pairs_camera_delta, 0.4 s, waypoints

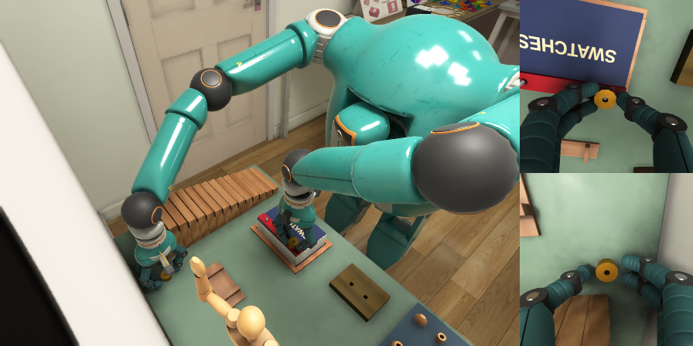R -226 241 765, -1 73 69, -78 43 -46, 34, tips 0 -26 145, 12 25 146, -12 25 147. L 82 162 760, 2 73 68, 71 47 -53, 18, tips 0 19 146, 12 -16 147, -12 -17 146. Base. Camera 1472, -1 -73 -68

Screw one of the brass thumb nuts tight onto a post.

R: position x=+0 y=+2 z=+2 rotation rx=+0.0 ry=-0.1 rz=+0.1 grip=-1 thumb thumb_x=+0 thumb_y=+1 thumb_z=+0 index index_x=+0 index_y=+0 index_z=+1 middle middle_x=+0 middle_y=+0 middle_z=+0 | L: position x=+0 y=+1 z=+0 rotation rx=-0.4 ry=-22.3 rz=-20.7 grip=+11 thumb thumb_x=+0 thumb_y=+5 thumb_z=-1 index index_x=+0 index_y=-6 index_z=-1 middle middle_x=+0 middle_y=-5 middle_z=+0 | base forward=+0 left=+0 turn_left=+0.0
